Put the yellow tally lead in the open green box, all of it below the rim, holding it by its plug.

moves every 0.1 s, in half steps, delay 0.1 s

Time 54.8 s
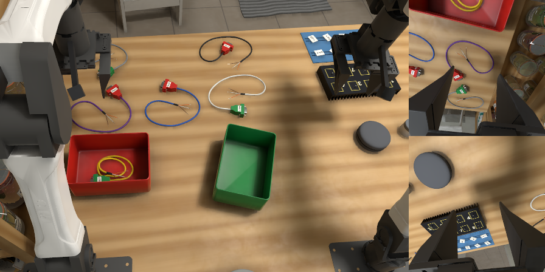C560 R597653370499600498400499493075 L450653358501600498400501492075

hold
L500500498500504500500
L501500494500510498495
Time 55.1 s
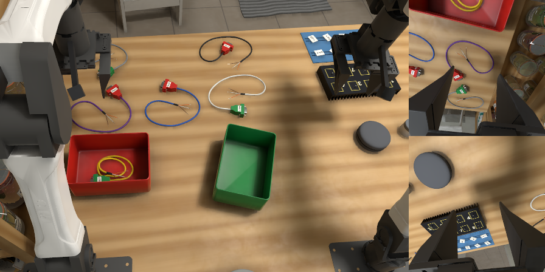C560 R596653370499600498400499493075 L450653358501600499400501493075

L504502483497520496500
L508502473497534496494
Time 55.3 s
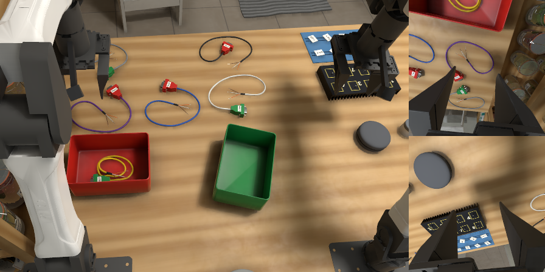C560 R596653370499600498400499493075 L450654358501600498400501496070

L513500464497548494500
L518496459499558492495
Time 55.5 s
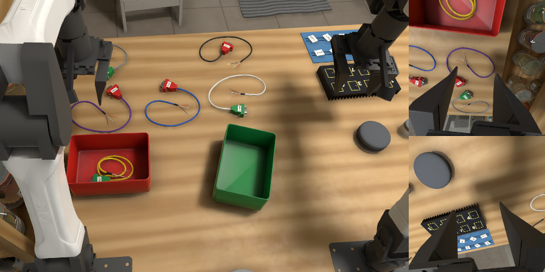C560 R596653370499600498400499493075 L450655355502600495400502508064

L519498455496566488500
L519498451496568488494
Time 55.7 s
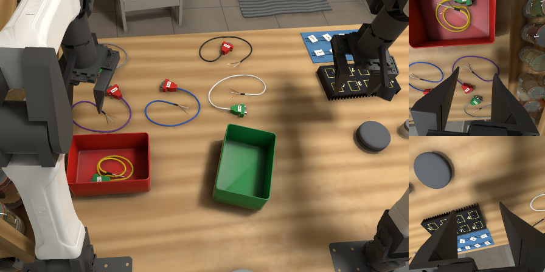C560 R596653370499600498400499493075 L452655351503600493404505526059

L517500451496570488500
L517502449497570490495
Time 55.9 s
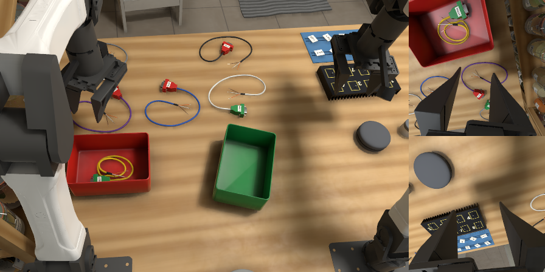C560 R596653370499600498400499493075 L453655346505599490412509547053

L517502449497570490500
L517502449494570489494
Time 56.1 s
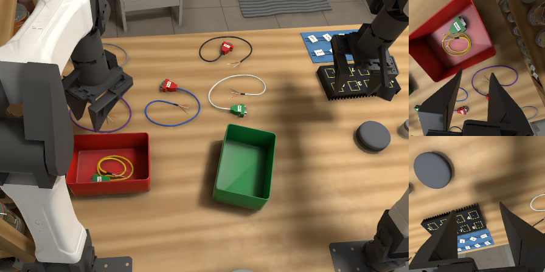C560 R596653370499600498400499493075 L454655342505599487425513565048

L517502451496568488500
L517502449494568489496
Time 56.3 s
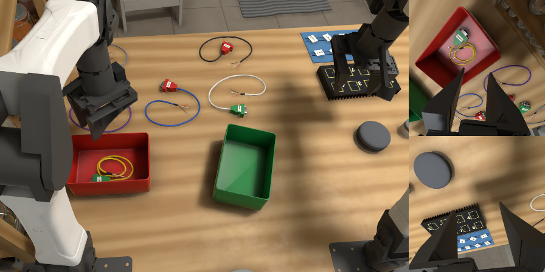C560 R596653370499600498400499493075 L456656338505599484442516580042

L515502451495564491500
L514502457495556493500
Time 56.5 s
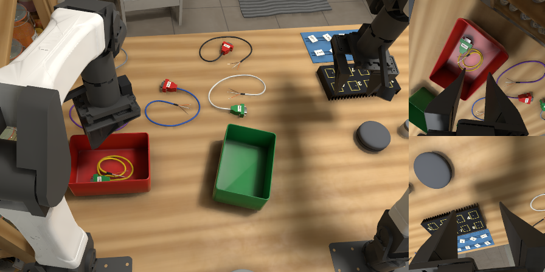C560 R596653370499600498400499493075 L457656333504598481461519590038

L513502464495544493500
L508500471495530495500
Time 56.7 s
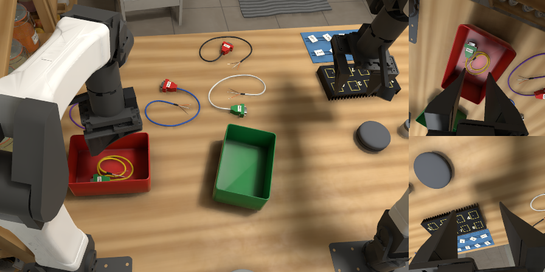C560 R596653370499600498400499493075 L458656330503598479477521595038

L505500481497518496500
hold
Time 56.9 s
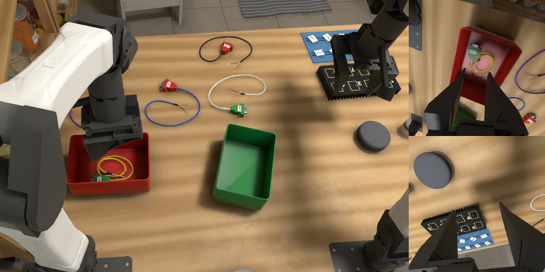C560 R596653370499600498400499493075 L459657329503598478484522596038

hold
L501498492
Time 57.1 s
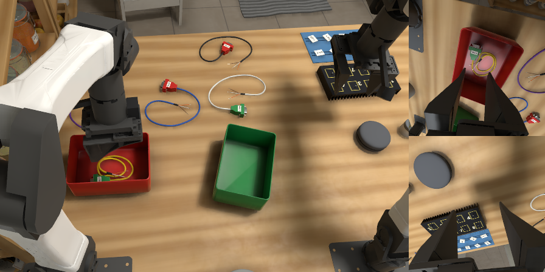C560 R596653370499600498400499493075 L459657328502598478487522597038

L501498492500502500497
L500504490501502496500
L502512488507500491500
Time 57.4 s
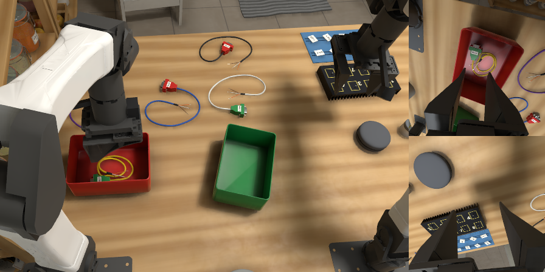C560 R597653370499600498400499493075 L459657328502598478487522597035

L504530485510498488500
L504550483512498488500
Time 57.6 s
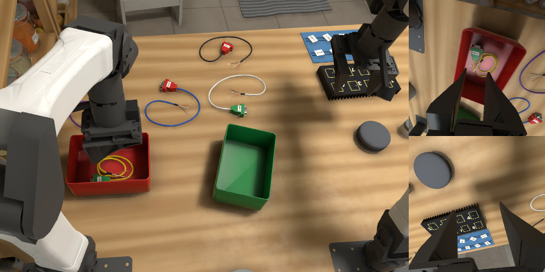C560 R596653370499600498400499493075 L459658327504598479487522597035

L504566483509498491500
L504574485503500493497
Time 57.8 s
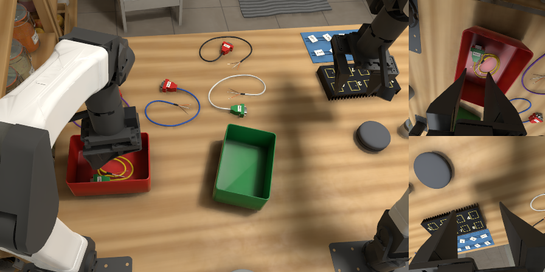C560 R597653370499600498400499493075 L459662325508598483487518597035

L504570489501500496497
L507562491500500498500
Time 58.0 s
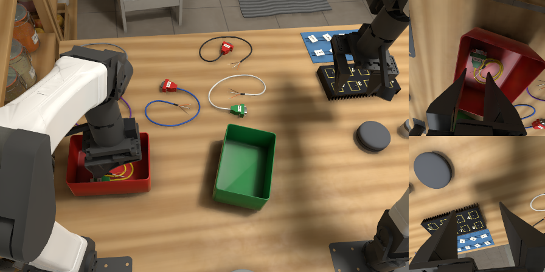C560 R596653370499600498400499493075 L460668324509598484487517598033

L505548491
L505536491
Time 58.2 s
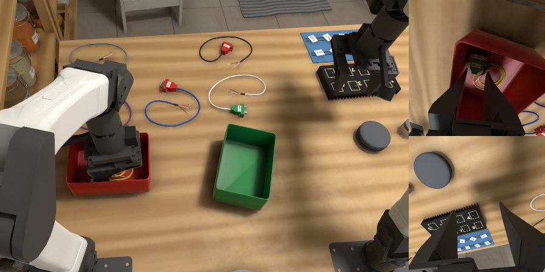C560 R596653370499600498400499493075 L460674323510598485487516598032

L505522491
L505514493
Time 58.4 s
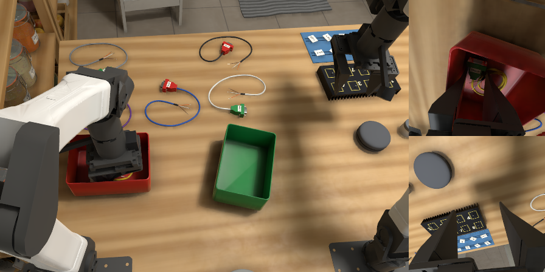C560 R596653370499600498400499493075 L460677323510598485487516598032

hold
hold
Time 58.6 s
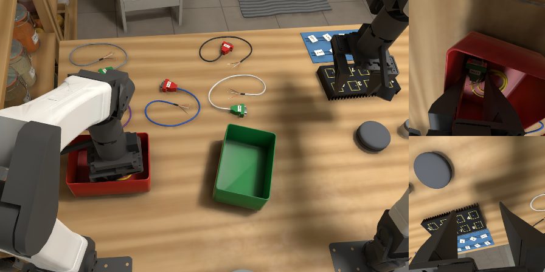C560 R596653370499600498400499493075 L460678323510598485487516598032

hold
hold
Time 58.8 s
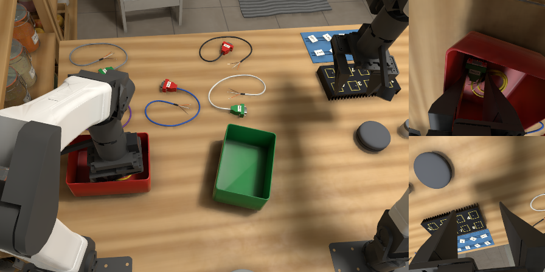C560 R596653370499600498400499493075 L460678323510598485487516598032

L505510495
L507514495498500500468
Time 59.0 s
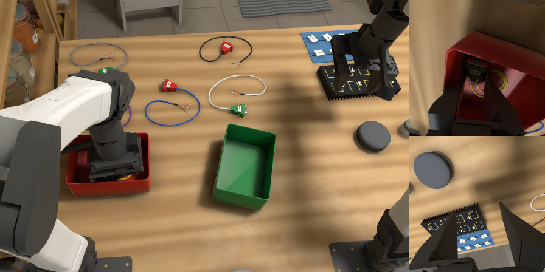C560 R596653370499600498400499493075 L460678323510598485487516598032

L507514495
hold
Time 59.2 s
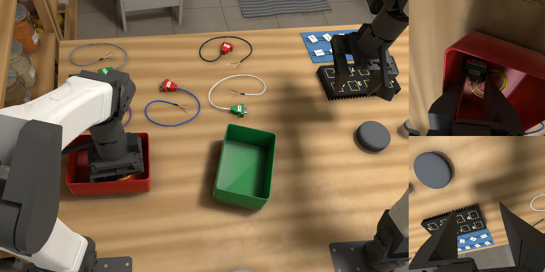C560 R596653370499600498400499493075 L460678323510598485487516598032

hold
L505508493
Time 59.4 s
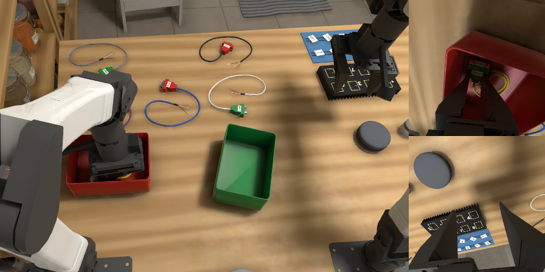C560 R596653370499600498400499493075 L461678323509599485487516598021

L503500495
L502488498
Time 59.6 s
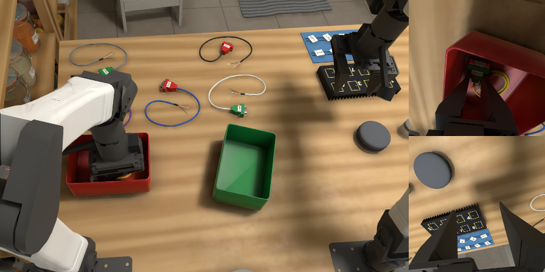C560 R597653370499600498400499493075 L461678323509598485487516598021

L498462502
L497436507500498498500
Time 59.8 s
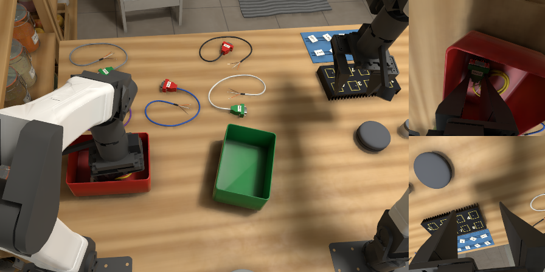C560 R596653370499600498400499493075 L460678323509598485487516598020

L496406513508496499500
L496388515514494502500
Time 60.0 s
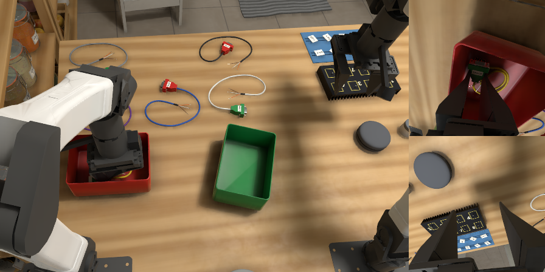C560 R597653370499600498400499493075 L460673323508598483487518597020

L497374509523490507500
L499368504532486509500
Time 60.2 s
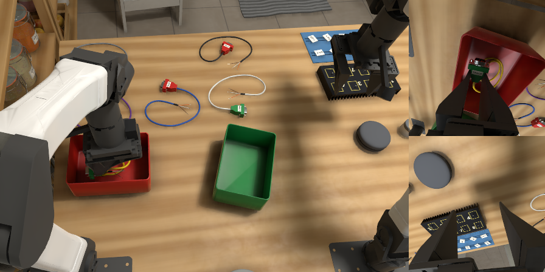C560 R597653370499600498400499493075 L460667324509599486486516598020

L504364499542482508500
L508362499547478503500
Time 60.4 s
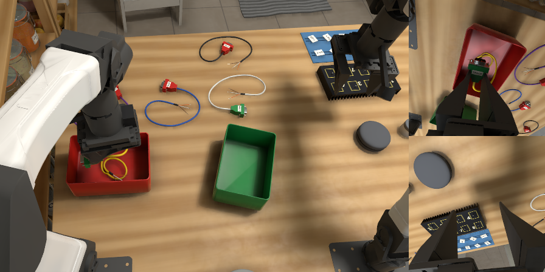C560 R596653370499600498400499493075 L459652325506600496481505598020

L514370496550474497500
L523384494547472489500
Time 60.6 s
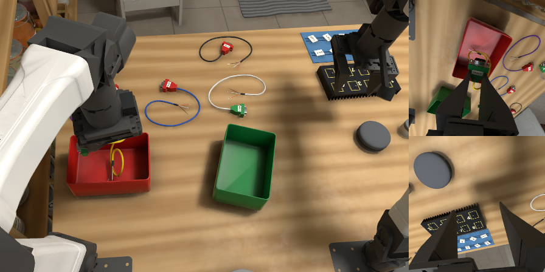C560 R597653370499600498400499493075 L460640325505599512475490596020

L547402493535468480500
L574420493522466472500
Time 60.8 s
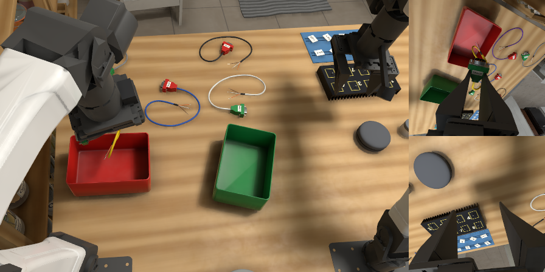C560 R596653370499600498400499493075 L463629325506596527466476591020

L604442490505462465500
L626458489492460459500
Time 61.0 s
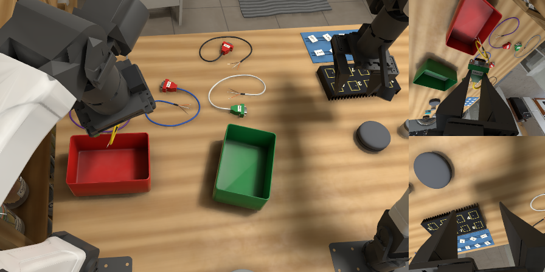C560 R596653370499600498400499493075 L469622325511593536455472585020

L636470488483458456500
L639476485478458459500
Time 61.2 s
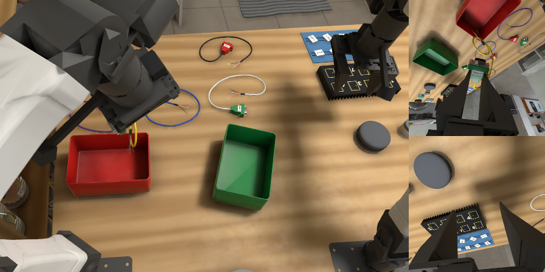C560 R597653370499600498400499493075 L481618324519591537441481578020

L642482487476458463500
L642490489475460467500
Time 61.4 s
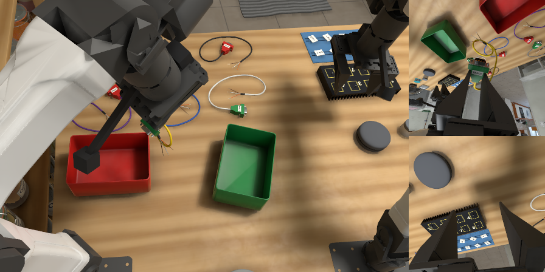C560 R597653370499600498400499493075 L493616323526591533429495570020

L638498489473460472500
L638500489472462476500
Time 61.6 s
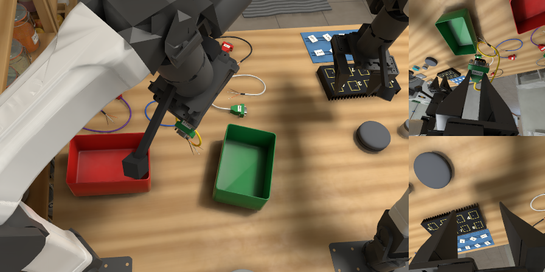C560 R596653370499600498400499493075 L506615322531590530420507560020

L632502492474464478500
L618502492477468479500
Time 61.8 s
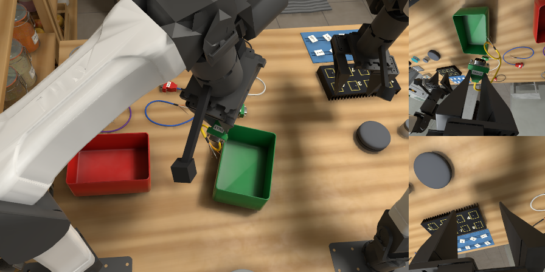C560 R597653370499600498400499493075 L518615321534590526414518548020

L590502495481476485500
L564500496488484488500
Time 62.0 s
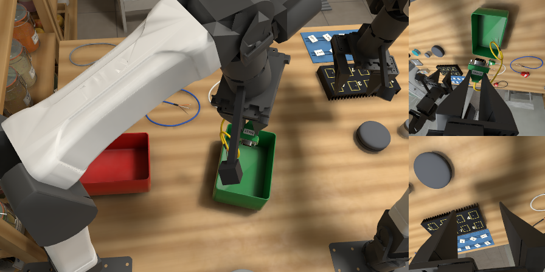C560 R596653370499600498400499493075 L528616320537590523411527536020

L540500498
L522498499497496494500
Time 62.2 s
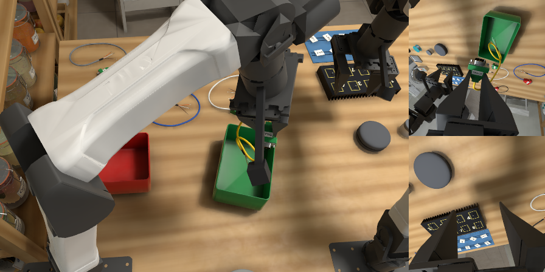C560 R596653370499600498400499493075 L534616320538590521410531530020

hold
hold
